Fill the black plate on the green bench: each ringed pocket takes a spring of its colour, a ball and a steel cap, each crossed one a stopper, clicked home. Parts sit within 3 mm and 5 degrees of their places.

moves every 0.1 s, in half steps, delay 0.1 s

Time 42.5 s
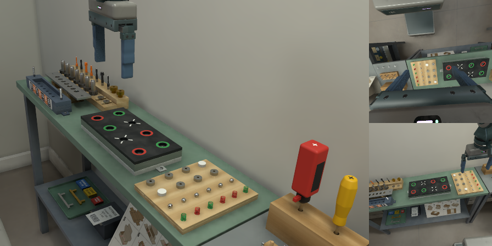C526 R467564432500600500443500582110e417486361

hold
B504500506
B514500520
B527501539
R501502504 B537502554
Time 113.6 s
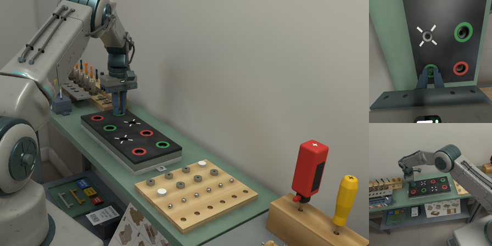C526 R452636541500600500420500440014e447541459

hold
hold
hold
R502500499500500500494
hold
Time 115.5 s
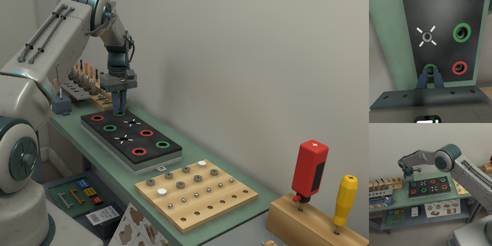C526 R452634540500600500419500442014e447538458

R529480431500528500500
R539490413500536500500
R541496405498538501500
R540498404498538501500
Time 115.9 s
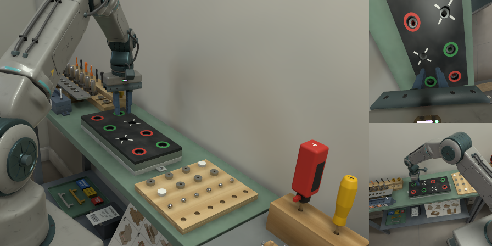C526 R459631524500600500408500461026e450523448

R538500405500538500500
R540500404500538500500
R540500404498538501500
R541500405498538501500
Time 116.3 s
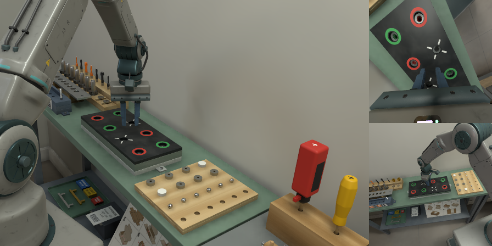C526 R467630503500600500401500488026e451512436

R539500406500536500500
R541500405499536498500
R538500405498538501500
R540500404498538501500
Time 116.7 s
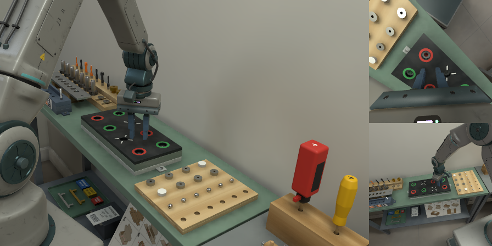C526 R476630482500600500401500517026e453505426

R540500404500538500500
R539500406500538500500
R539500406498538501500
R541500405498538501500
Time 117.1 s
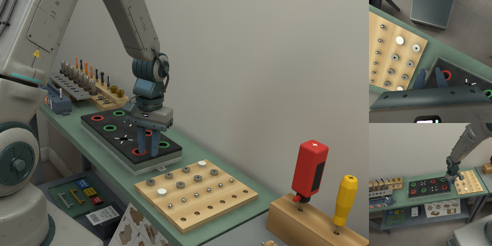C526 R484630461500600500410500544026e455499417

R538502405500538500500
R539502406499536498500
R539502409499536498500
R534506417500534500500
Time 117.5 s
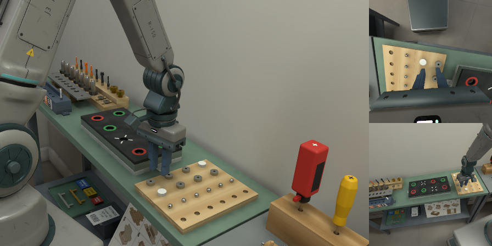C526 R493631441500600500426500568026e458497408

R528514434500526500500
R519520454498518501500
R511522475498510501500
R504522488500504500500
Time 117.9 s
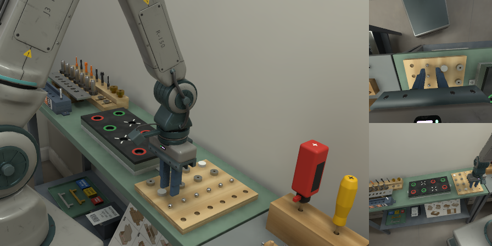C526 R498634428500600500440500580026e463497406

R502516496
R500510500
hold
hold
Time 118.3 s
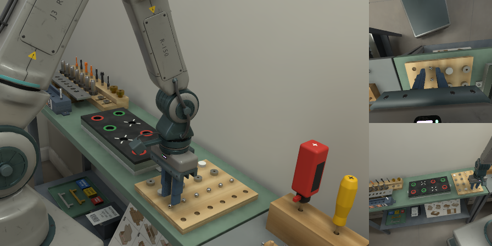C526 R499637427500600500440500580026e465499407

hold
R501510502
R501520502
R500526500
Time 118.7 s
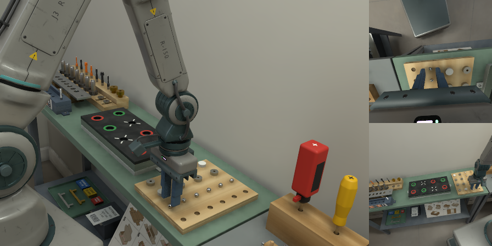C526 R499639427500600500440500580026e466500408

R500524500
R500518500
R500510500
hold
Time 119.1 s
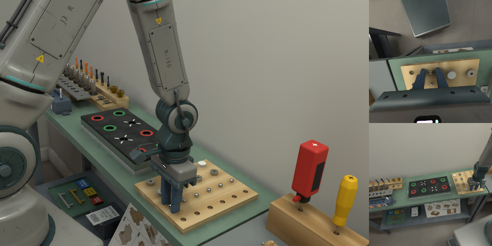C526 R499643427500600500440500580026e469502410

hold
R500500500
R500496500
R500494500
hold
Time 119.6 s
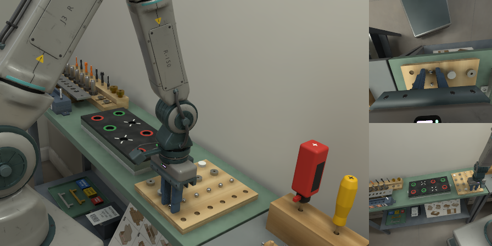C526 R499642427500600500440500580026e469502410

hold
R500500500500500500480
hold
hold
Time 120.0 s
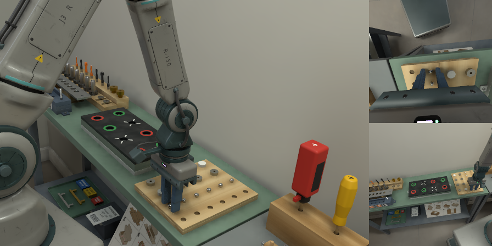C526 R499642427500600500440500580011e468501410

hold
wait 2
R498490501
R498476504
R490462518
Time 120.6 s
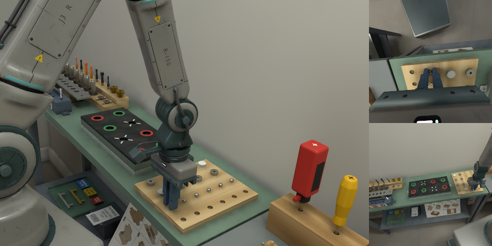C526 R499640427500600500440500580010e466500409

R483454538
R472456561
R462464581
R459478590
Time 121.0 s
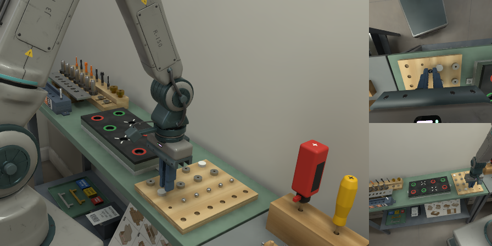C526 R494631437500600500440500580010e456497410

R459490590
R459498590
R459500590e473516549
R459500590500500500500
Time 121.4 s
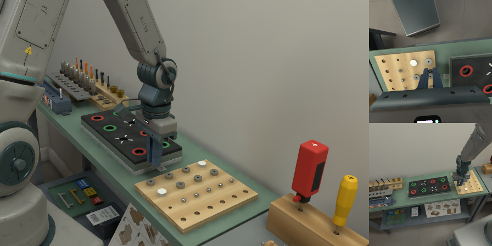C526 R485629457500600500440500580010e450499419

R460500585
R468504571
R475506555
R485512533
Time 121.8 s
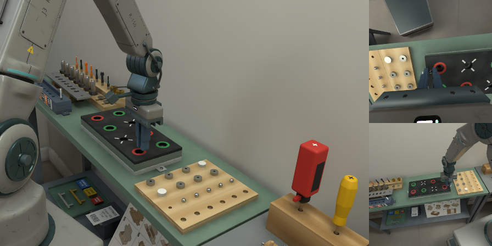C526 R477630474500600500440500580010e446503427

R493520516
R499524505
R500524500
R500516500
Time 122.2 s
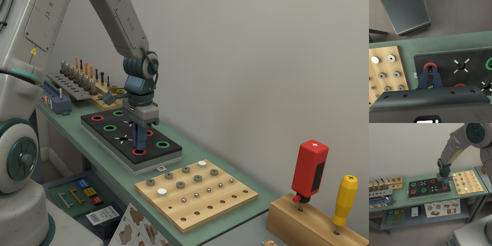C526 R475634478500600500440500580010e447506431

R500508500
R502504499
hold
hold
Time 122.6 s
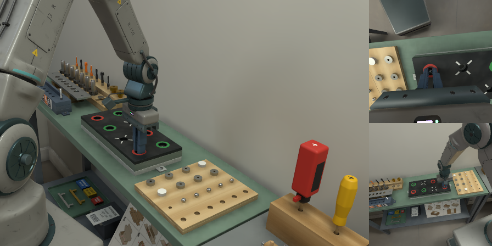C526 R475636478500600500440500580010e447506432

hold
R500502500500500500510
R500502500500500500503
hold
hold
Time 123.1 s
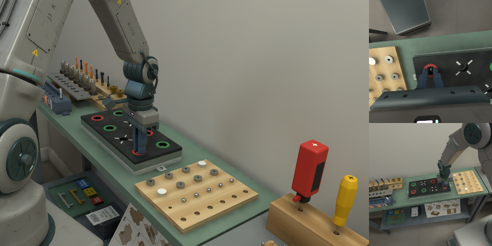C526 R476636478500600500440500580013e447506432

hold
hold
hold
hold
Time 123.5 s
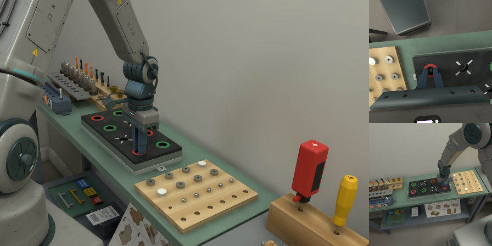C526 R476636478500600500440500580013e447506432

hold
R500494500
R502486496
R511478484
R523476468500500500513
R539482444
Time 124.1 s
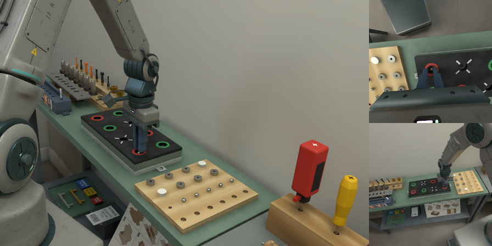C526 R477632475500600500440500580015e447504428

R551490425
R559496416
R561498414
R559500416
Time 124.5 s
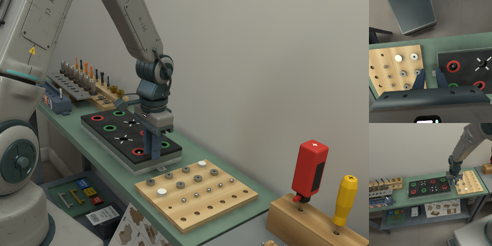C526 R488631459500600500440500580026e454500419

R559500416
R558504418
R552506424
R541512440
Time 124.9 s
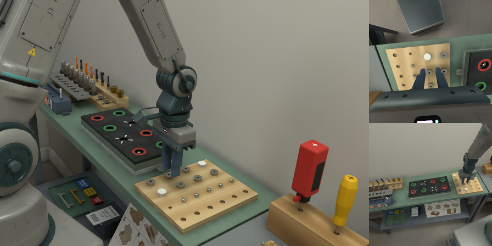C526 R501631441500600500440500580026e461499411

R529520459
R517524478
R505522490
R501514497
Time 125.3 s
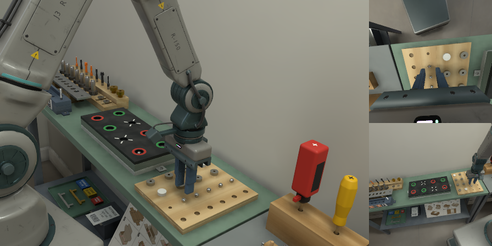C526 R506635433500600500440500580026e467501411

R500508500
hold
hold
hold
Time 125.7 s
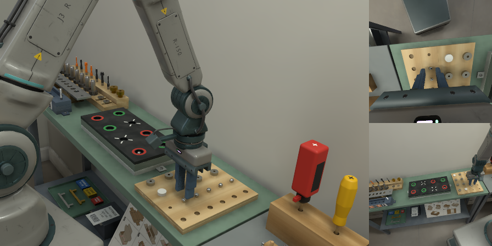C526 R506637433500600500440500580026e467501411

R500508500
R500518500
R500522500
R500520500
R500514500
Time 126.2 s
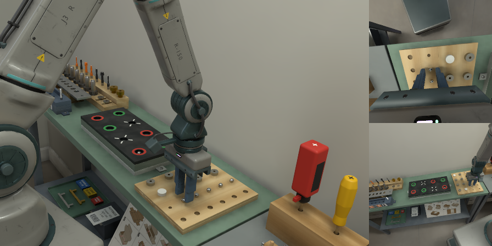C526 R506640433500600500440500580026e470504413

R501508502
R500504500
hold
R500500500
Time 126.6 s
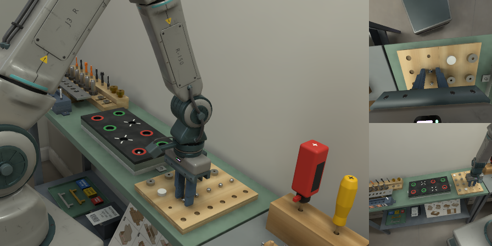C526 R506642433500600500440500580026e471504414

R500500500500500500480
R500500500
hold
hold
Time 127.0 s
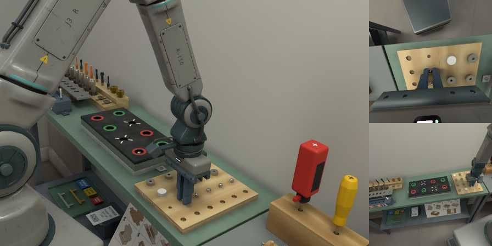C526 R506642433500600500440500580010e471504414

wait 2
R500488500
R498476504
R487462517
R474454534
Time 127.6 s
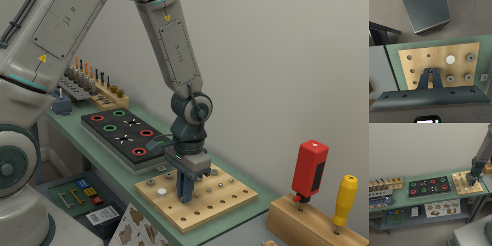C526 R506639434500600500440500580010e467502412

R459454555
R448462569
R443478576
R443490579
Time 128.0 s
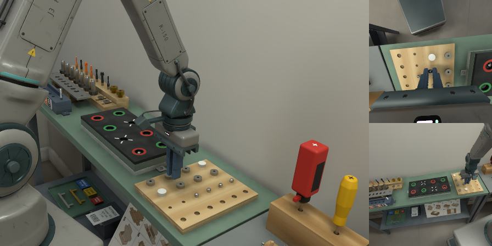C526 R497630446500600500440501580010e456498415

R443498579
R443500579
R444500578
R444500578
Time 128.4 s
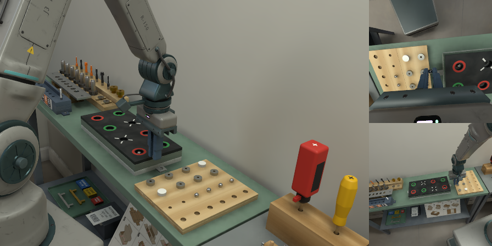C526 R484629464500600500440500580010e449501422

R443500579
R443500579
R443500579
R444500578
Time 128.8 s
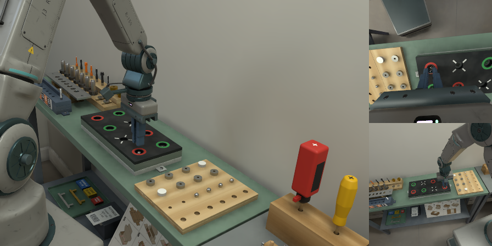C526 R472629481500600500440500580010e443505430

R444498578
R442498577
R443500576
R447500574e467532538
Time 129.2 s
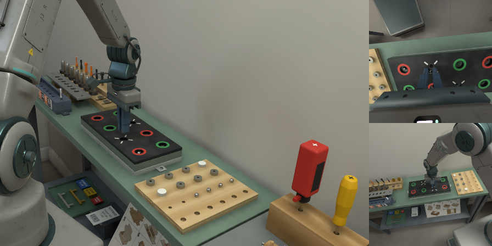C526 R459629498500600500440500580010e436510438

R456502562
R465506547
R480514529
R490520515
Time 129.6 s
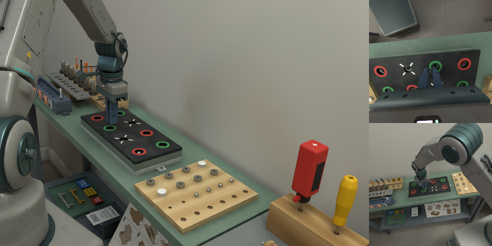C526 R450630510500600500440500580010e432516444

R497524507
R500524500
R501516497
R500508500
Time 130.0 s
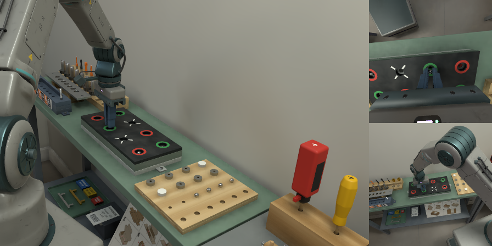C526 R449635512500600500440500580010e432518447

hold
hold
hold
R501500497500500500510
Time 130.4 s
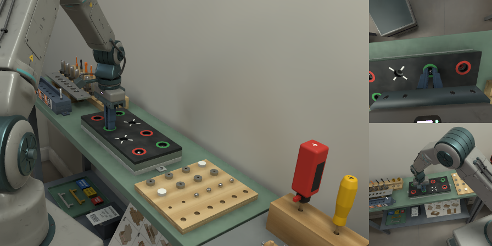C526 R449636512500600500440500580010e432519447

R502500499500500500503
hold
R500500500
hold
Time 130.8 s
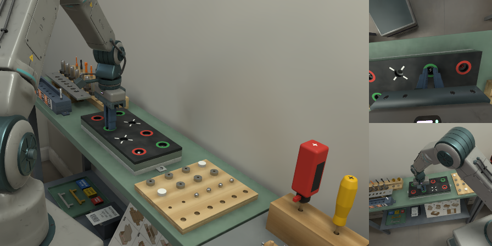C526 R449636512500600500440500580013e432519447

hold
hold
hold
R500492500
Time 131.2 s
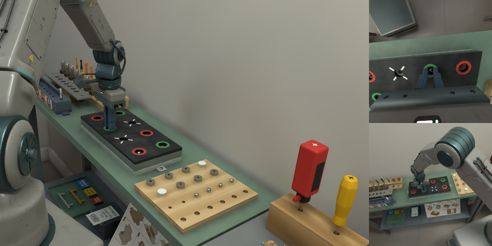C526 R449636512500600500440500580013e432519447

R502484496
R516478481
R534478463500500500513
R554482442
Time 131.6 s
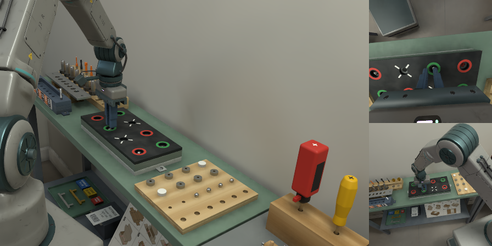C526 R453632508500600500440500580021e434515443

R567490425
R575496415
R577500414
R576500417
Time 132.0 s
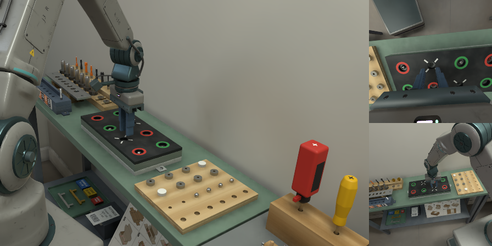C526 R468631490500600500440500580026e442508435

R576500417
R575500415
R575500415
R576500417
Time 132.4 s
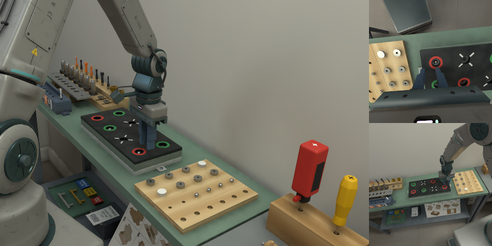C526 R485631472500600500440500580026e451503426

R578500416
R577500414
R575500415
R571502420
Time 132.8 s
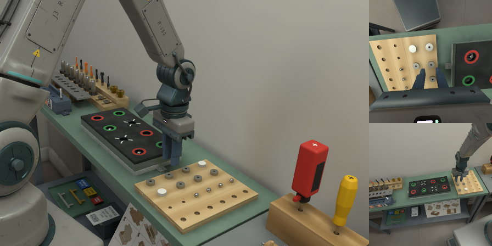C526 R501631453500600500440500580026e460502418

R565506426
R554514442
R538520458
R522522478
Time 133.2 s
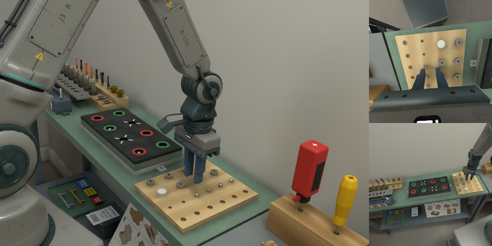C526 R513633440500600500440500580026e468503413

R508520490
R502516499
R500508500
R500504500
